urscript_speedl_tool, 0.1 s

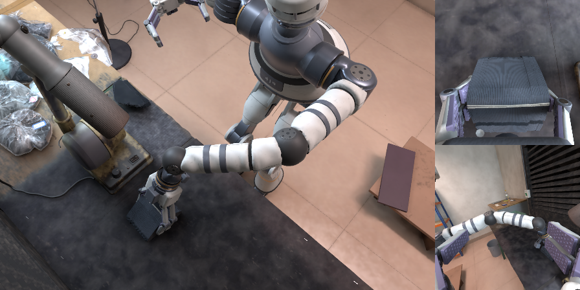R -48 700 701, 41 7 -91, -89 24 -39, 120. L -130 1048 347, -32 90 -29, -67 0 74, 94. Camera 1074, 4 88 48, 100 -5 0

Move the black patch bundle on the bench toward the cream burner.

speedl(in_tool([0.000, 0.000, 0.000, 0.00, 0.00, 0.00]), a=5) # right
rq_move(0) # right
speedl(in_tool([0.000, 0.000, 0.000, 0.00, 0.00, 0.00]), a=5) # left
rq_move(1) # left
